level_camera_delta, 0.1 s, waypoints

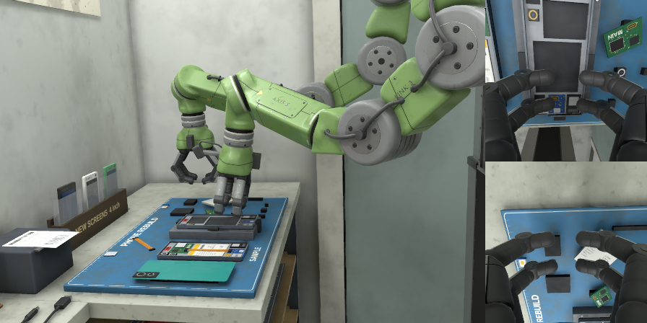R -125 285 1222, 2 100 8, 98 -1 -19, 21, tips 18 -19 131, 18 18 130, -18 18 131, -18 -18 131. L -40 296 982, -15 98 12, 17 -9 98, 25, tips 18 21 130, 18 -20 131, -18 -20 130, -18 21 131. Base. Camera 349, -1 19 98, 100 5 0

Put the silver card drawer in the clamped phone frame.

R462517496500501501500t500500500i500500500m500500500r500500500 L448495466501500500499t500499500i500500500m500500500r500500500 B500500500
